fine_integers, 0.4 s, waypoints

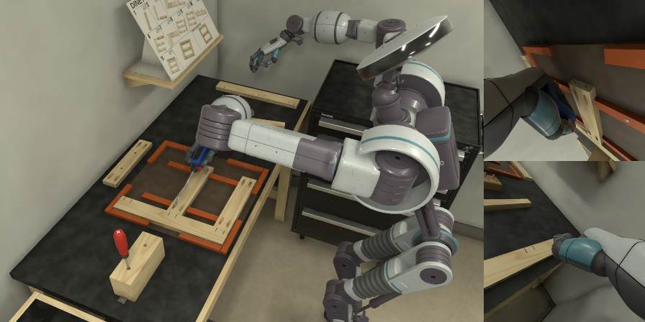R 701 -705 99, 7 3 -100, 87 49 7, 4, tips 61 104 95, 29 126 155, 6 131 155. L 720 27 73, 1 96 -28, -86 14 48, 35, tips 25 -31 154, 29 -88 155, 6 -85 154. Base. Camera 151 1097 1154, 26 -70 -66, -93 -37 3
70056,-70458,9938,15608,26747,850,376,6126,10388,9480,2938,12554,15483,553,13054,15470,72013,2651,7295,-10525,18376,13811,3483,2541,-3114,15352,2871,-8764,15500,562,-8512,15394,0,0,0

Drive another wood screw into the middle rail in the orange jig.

70033,-70453,9954,15609,26745,842,423,6418,10391,9831,2957,13009,15309,560,13052,15432,71989,5660,6638,-10558,18418,13779,1968,2466,-6614,14209,2938,-6316,14775,605,-7269,14962,0,-14,-16
